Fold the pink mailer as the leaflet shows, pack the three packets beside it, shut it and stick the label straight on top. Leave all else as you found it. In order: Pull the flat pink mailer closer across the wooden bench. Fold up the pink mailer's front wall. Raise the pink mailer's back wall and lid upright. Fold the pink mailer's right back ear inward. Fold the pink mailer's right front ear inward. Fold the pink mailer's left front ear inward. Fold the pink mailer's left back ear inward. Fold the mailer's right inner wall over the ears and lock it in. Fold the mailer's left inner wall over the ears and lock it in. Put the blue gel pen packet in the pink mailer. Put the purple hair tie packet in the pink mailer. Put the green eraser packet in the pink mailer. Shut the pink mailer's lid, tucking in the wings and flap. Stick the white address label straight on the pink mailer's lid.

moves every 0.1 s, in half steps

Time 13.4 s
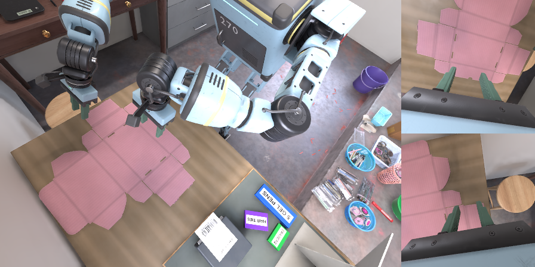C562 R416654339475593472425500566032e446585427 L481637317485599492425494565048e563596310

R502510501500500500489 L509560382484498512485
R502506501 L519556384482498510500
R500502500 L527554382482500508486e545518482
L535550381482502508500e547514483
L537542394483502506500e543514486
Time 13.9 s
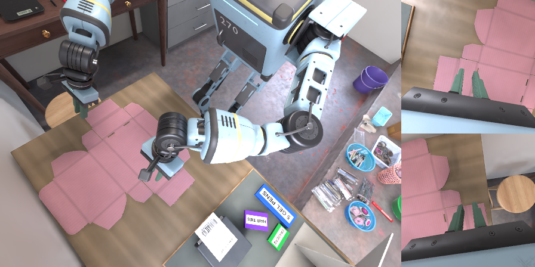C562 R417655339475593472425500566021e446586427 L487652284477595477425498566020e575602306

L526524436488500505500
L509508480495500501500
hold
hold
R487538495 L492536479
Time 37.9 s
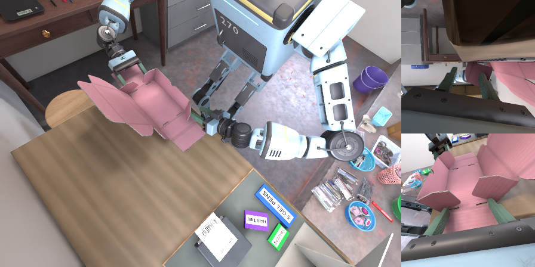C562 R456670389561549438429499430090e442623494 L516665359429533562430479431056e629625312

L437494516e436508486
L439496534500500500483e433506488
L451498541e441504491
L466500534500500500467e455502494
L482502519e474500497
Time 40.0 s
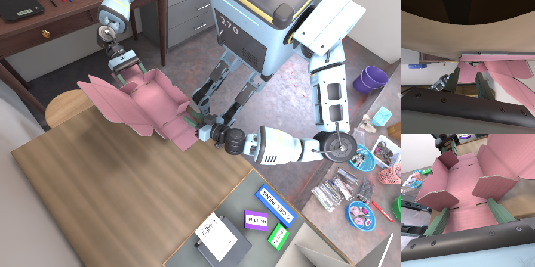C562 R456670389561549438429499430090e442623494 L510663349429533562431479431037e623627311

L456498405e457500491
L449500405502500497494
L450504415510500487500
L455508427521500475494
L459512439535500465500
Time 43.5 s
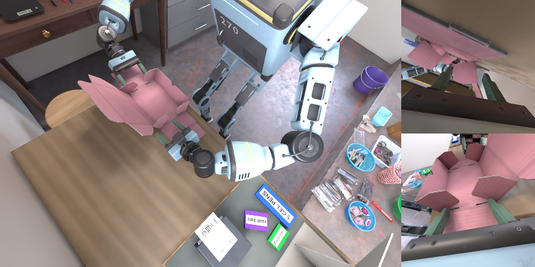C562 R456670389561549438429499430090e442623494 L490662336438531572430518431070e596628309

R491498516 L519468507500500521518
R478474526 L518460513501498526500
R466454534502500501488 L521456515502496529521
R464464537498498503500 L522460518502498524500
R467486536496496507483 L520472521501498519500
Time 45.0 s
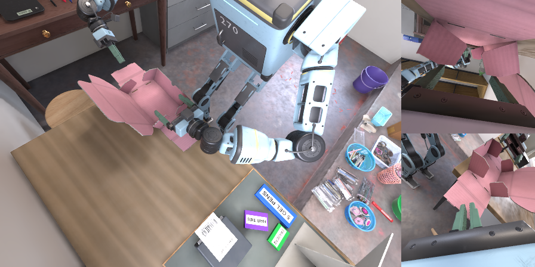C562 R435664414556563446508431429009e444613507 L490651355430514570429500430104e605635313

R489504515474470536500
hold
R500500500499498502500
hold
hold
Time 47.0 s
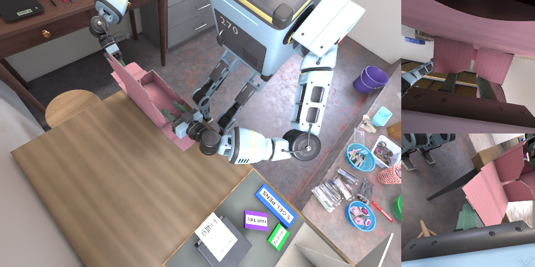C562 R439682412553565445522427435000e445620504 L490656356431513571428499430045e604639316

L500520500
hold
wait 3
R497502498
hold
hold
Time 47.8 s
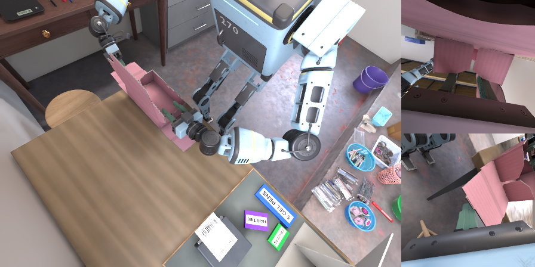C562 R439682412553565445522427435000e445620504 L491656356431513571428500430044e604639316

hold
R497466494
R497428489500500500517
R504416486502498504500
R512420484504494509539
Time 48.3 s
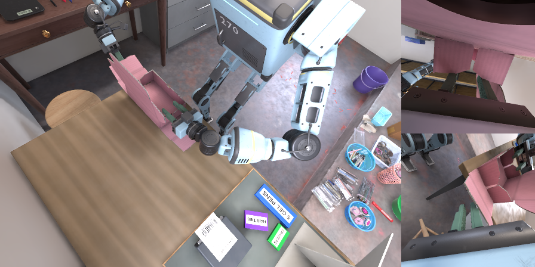C562 R440668409552566447524428435020e444616506 L491656356431513571428500430044e604639316

R518424478505492515500
R523432472506492517534
R534444462507490520500 L500520500
R542456453508488521519
R551476444508490518500e479500444
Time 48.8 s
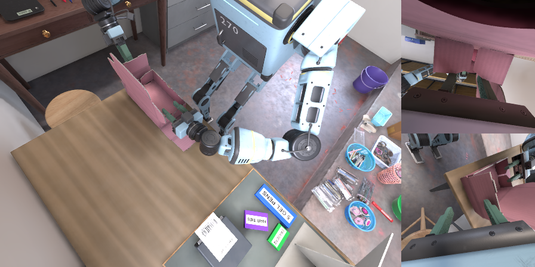C562 R448653401544577455541438433071e440611500 L491656355431513571428500430044e604639316

R556496440505492515500
R550516446505490515500
R540528459509488517494
R529540471515486522500
R517548482521486531488
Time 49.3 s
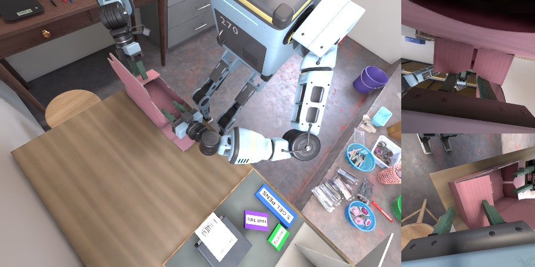C562 R460658388531589468559455433059e437614484 L491656356431513571428500431044e604639316

R510546492530488536500
R502540501536492537487
R501538503539496537500
R494530506539500537488
R490520506533500531500
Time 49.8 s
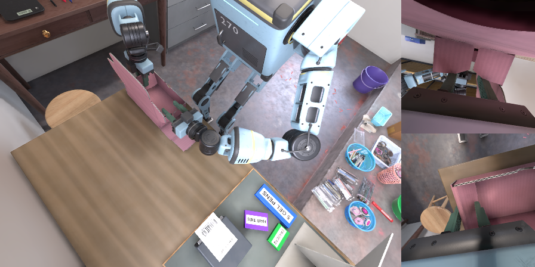C562 R461665388502600497570496429031e437614463 L490656356431513571428500430045e604639316

R494518503525500521490
R494518503515500511500
R497516501505498503490
R495518504501498498490
R492518507499500495490
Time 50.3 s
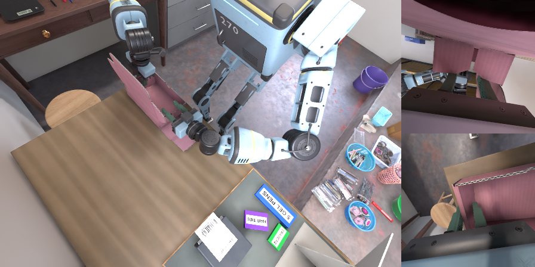C562 R459666389492599507570510429022e437613457 L490656356431513571428500430045e604639316

R492518507497500494500
R493518505499498495490
R493518505499500495490
R493518505499500495490
R493518505501500498491
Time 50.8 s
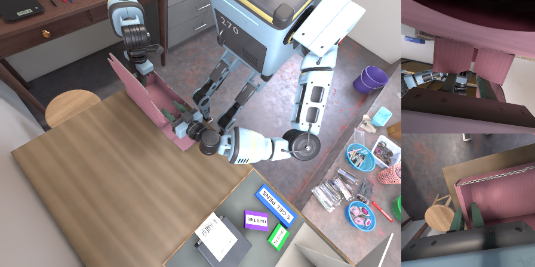C562 R459666389498600501570502429016e437614461 L490656356431513571428500430045e604639316

R493518505504500500492
R493518505503500502492
R493518505503498502492
hold
hold
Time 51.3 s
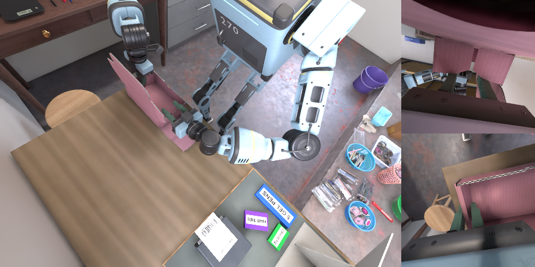C562 R459666389498600500570501429015e437614462 L490656356431513571428500430045e604639316

hold
hold
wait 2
R494514506503500499500
R494512506501500498500
R494508506499500497500
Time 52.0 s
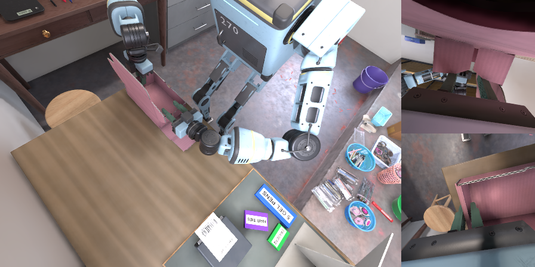C562 R459666390499600499570500429013e437614463 L490656356431513571428500430045e604639316

R495506504499500495500
R497504505497500494494
R498500503497500494495
R498500503498500496495
R498500503498500496495
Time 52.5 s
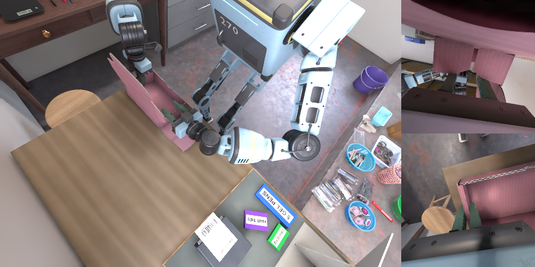C562 R459666390502600497569497428010e436614465 L490656356431513571428500430045e604639316

hold
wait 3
R499510502501498498500
R499520502503498499500
R499528502503498499500 L501522498
R499536502503498499500
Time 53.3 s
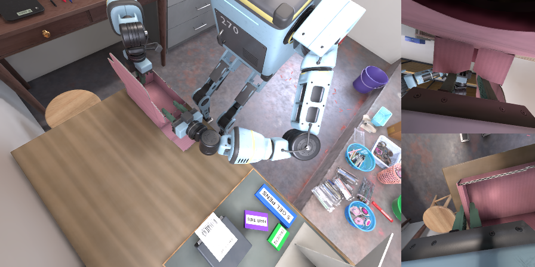C562 R459666390500600499570499428009e437614464 L490656356431513571428500430045e604639316

R499542502504500500500
R501546503
R501546503503498499500
R502544501504498500508
R502540501
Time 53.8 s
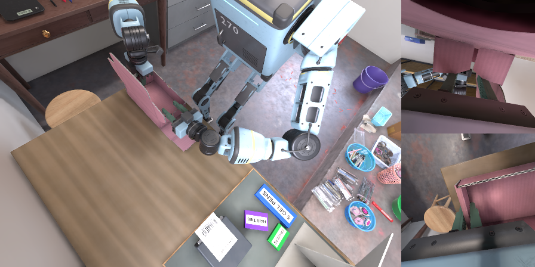C562 R459669390498600500569501428010e437615463 L490656356431513571428500430045e604639316

R500522500502498497512
R502504501
R497490501
R497490501
hold
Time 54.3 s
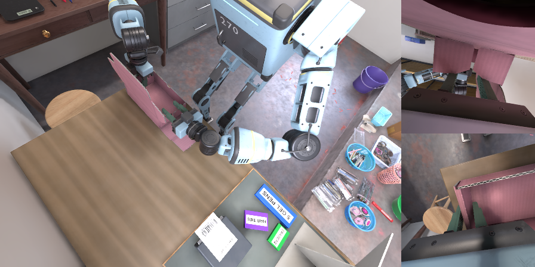C562 R459669390500600500570500428023e437615463 L491656356431513571428500430045e604639316

R498494499
R497482498
R495452497
R495430497
R500438493
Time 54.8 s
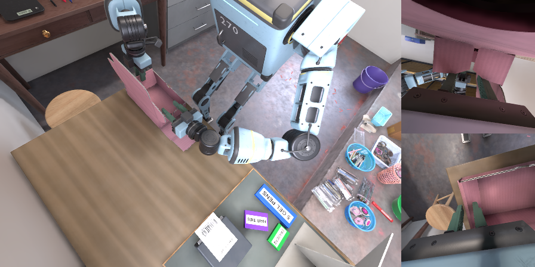C562 R459657390500600500570500428022e436611462 L490656356431513571428500430045e604639316

R504458489
R509482484
R511500481
R509512484
R504516493
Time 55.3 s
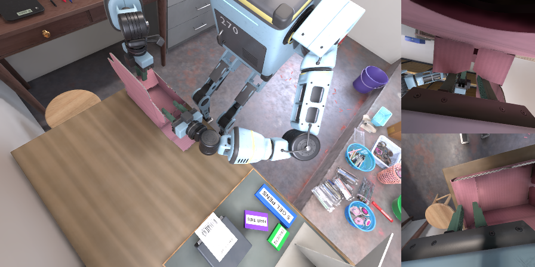C562 R461655386500600500570500428022e436610458 L490656356431513571428500430044e604639316

R501518498
R499518497
R499518497
R499524497
R499528497
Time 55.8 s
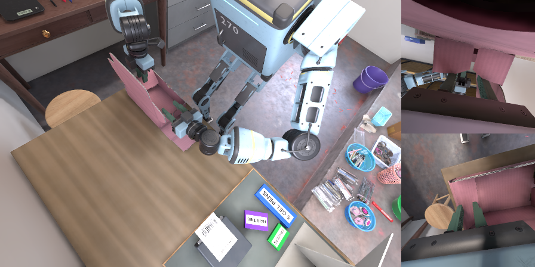C562 R462657386499600500570501428023e437611457 L490656356431513571428500430045e604639316

R498532499
R498536499
R498540499
R498544499
R498548499
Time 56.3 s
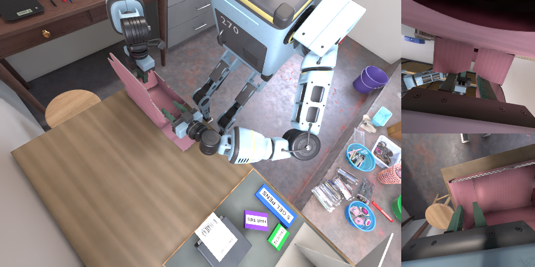C562 R462657386498600501570502428023e437611457 L490656356431513571429500430045e604639316

hold
hold
hold
R496526502e499502513
R496506502
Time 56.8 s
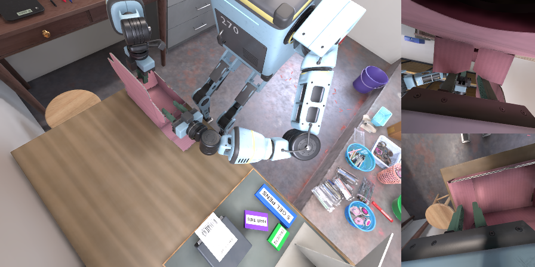C562 R462658386498600501570502428022e437611457 L490656356431513571428500430045e604639316

R497492501
R496478502498498496519
R496472502496498495500
R494474506494500494534
R495480504490500489500
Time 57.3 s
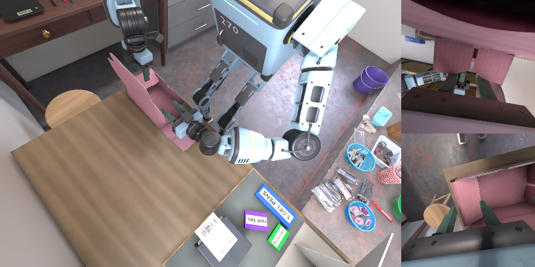C562 R461653387502600497570497428054e436608460 L490656356431513571428500430044e604639316

R494484506484498484526
R495490509480500479500
R494494510479500476500
R497498505487500486500
R497500501496500495500
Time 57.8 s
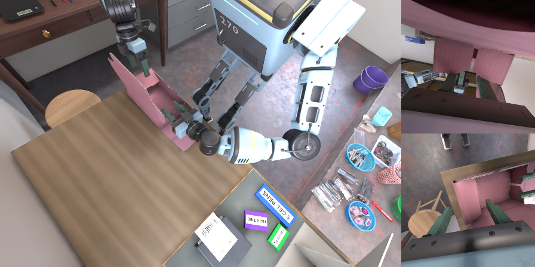C562 R460649389518597482568474431080e435609473 L490656356431513571428500430045e604639316

hold
hold
R494534499508500507491
R491562499515500514481
R493564500515500514500
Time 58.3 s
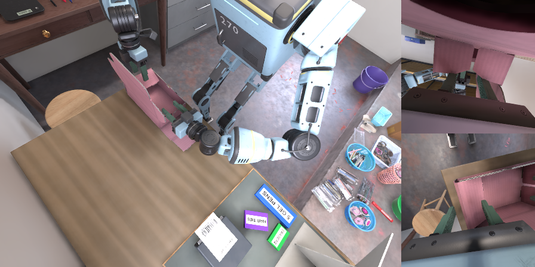C562 R459658389512599488569483430061e435611470 L490656356431513571428500430044e604639316

R494550499511500513495
R497536498510500511500
R502526497508500507491
R504522493509500508500
R503520495510500511490
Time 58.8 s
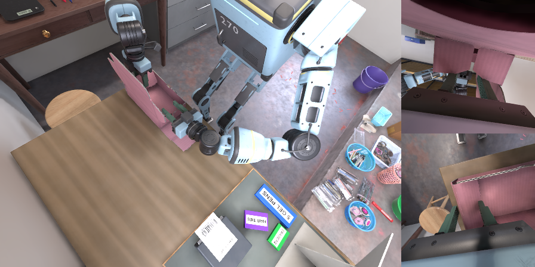C562 R460665388503600497570495429041e437614464 L490656356431513571428500430045e604639316

R500518496514500513500
R498518499515500514491
R497514501512500512500
R497512501506500506490
R497510501503500502490
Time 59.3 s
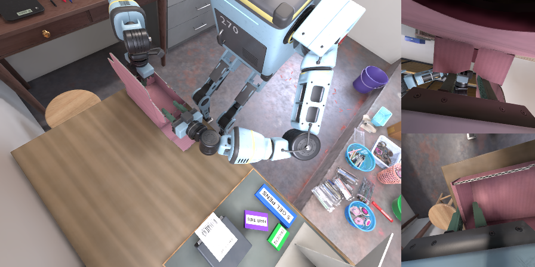C562 R459667389494600506569508428022e438614458 L490656356431513571428500430045e604639316

R500510500500498500490
R501510503499498497490
R503510502499498495492
R504510500499500495493
R504510500498500496494
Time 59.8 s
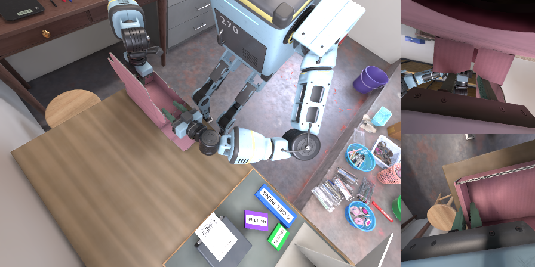C562 R458667390496600503569505428011e437614460 L490656356431513571428500430045e604639316

R504510500498498496495
R504510500499498497495
R504508500501498498495
hold
hold
R503514502503500499504
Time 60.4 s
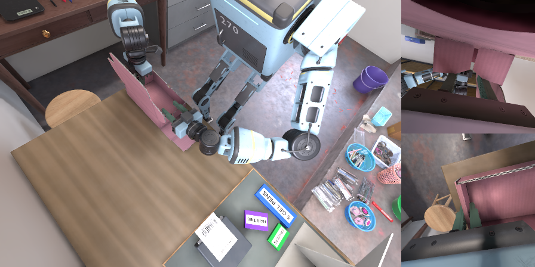C562 R458667389498600500570502428009e437615462 L490656356431513571428500430045e604639316

R503520502
R503526502504498500500
R503532502
R503538502
R502540504504498500504
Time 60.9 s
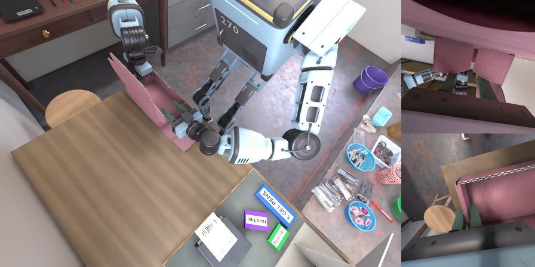C562 R458669389498600500569501428010e437615463 L490656356431513571428500430045e604639316

R502536504
hold
hold
hold
R503520502505500499509
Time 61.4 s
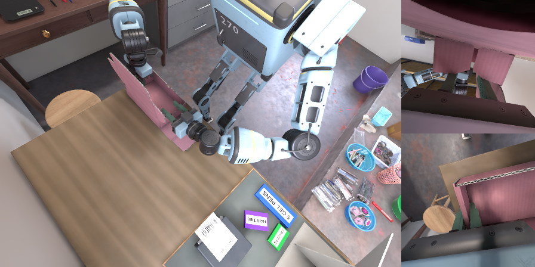C562 R458670390498600500570501428010e437616463 L490656356431513571428500430045e604639316

R503518499504500498510
R500508496499498497506
R499500495
R498498496498500499500
hold
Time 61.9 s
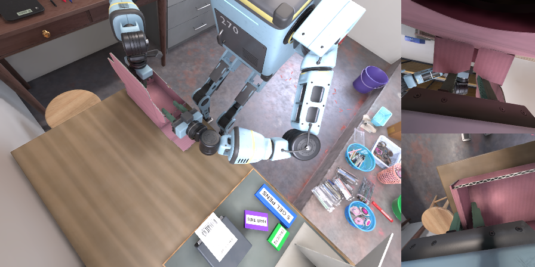C562 R459672389500600500570500429017e438617463 L490656356431513571428500430045e604639316

hold
hold
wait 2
R485496486479500525500
R473488475456500548500
R471486474449500551500
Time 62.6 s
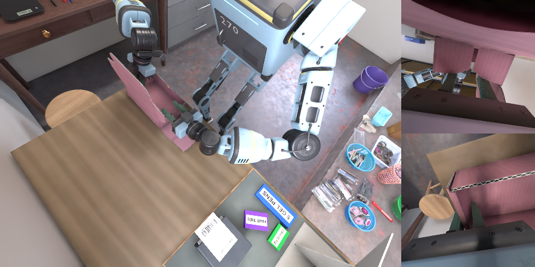C562 R456671387482597484570501429017e437617467 L490656356431513571428500430045e604639316

R475486476455500545500
R480488479464500537500
R484492484473500530495
R488496488486500520500
R495500493496498511494
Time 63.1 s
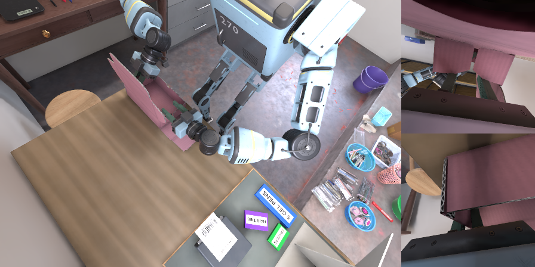C562 R451668383453577457570502428011e438620472 L490656356431513571428500430045e604639316

R496500495
R498502496504500505495
R498502496504502505495
R498504496502502504495
R498506496500502500500
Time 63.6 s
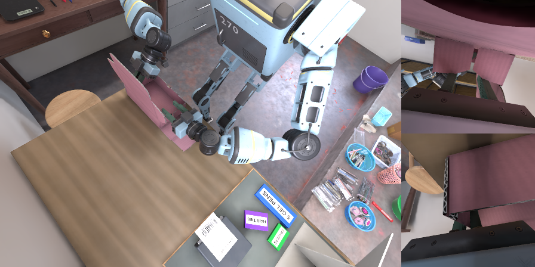C562 R451667382453577457570503429009e438620472 L490656356431513571428500430045e604639316

hold
hold
R498502496502500501500
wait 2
R499508497502500501504
R499514497
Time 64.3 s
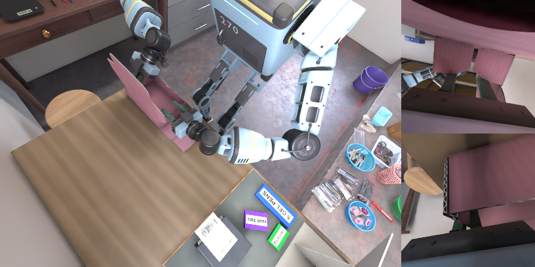C562 R451668382454577455570501429009e438620473 L490656356431513571428500430045e604639316

R499518497
R498524499
R498530499
R498536499
R498540499506500501504
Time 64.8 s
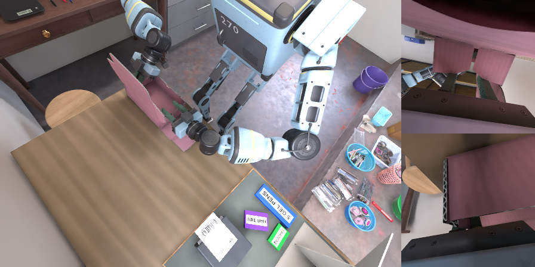C562 R451668382453575454570501429010e439621473 L490656356431513571428500430045e604639316

R500544500507500500500
R500548500
R498550499
hold
hold
R498546499
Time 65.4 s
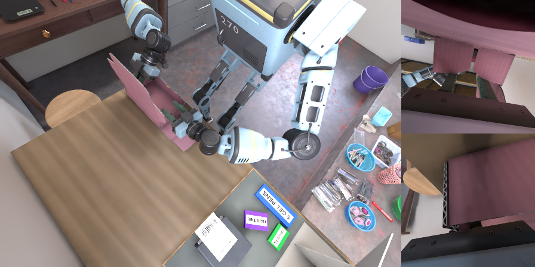C562 R451669382453576455570501429010e439621473 L490656356431513571429500430045e604639316

hold
R498546499503500502508
R499552497
R499556497
R498558496
R496560495
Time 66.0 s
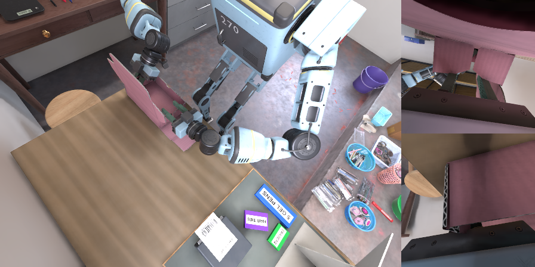C562 R451670383456578457570501429010e439621473 L490656356431513571429500430045e604639316

R496504495500500500508 L496504495500500500500
R496504495500500500500
hold
hold
hold
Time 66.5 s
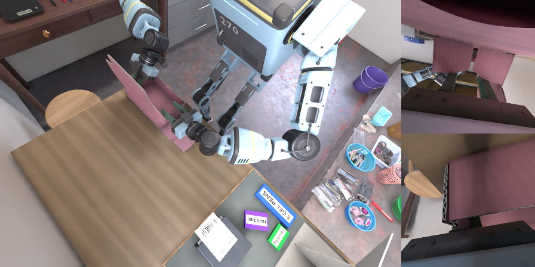C562 R451670382457579457570500429010e438620473 L490656355430513571429500430045e604639316

R500510500499500502510 L501512498499498497500
R500510500499500502508 L501518498
L502522497499498497500
R501508503502500501500 L502524497
R504508505507500495500
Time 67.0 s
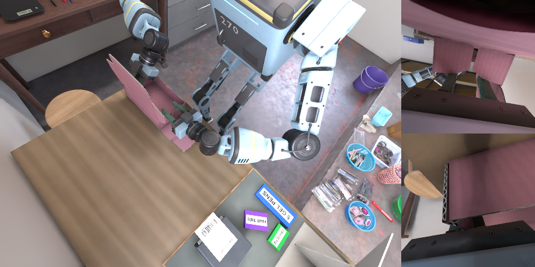C562 R451670382457580457570500429018e438620473 L490656355430512570429500429044e604639316

R508506507515500486500
R512500512530498473500
R514492515540498463500
R521488519550500450500e496484459
R525486521553500445500 L502524497498498496500
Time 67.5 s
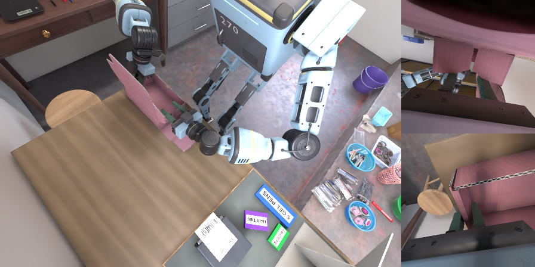C562 R455669386483597485571501429018e437616466 L490656355430512570429500429044e604639316

R518490513535498465500
hold
hold
hold
R485504486474502524500
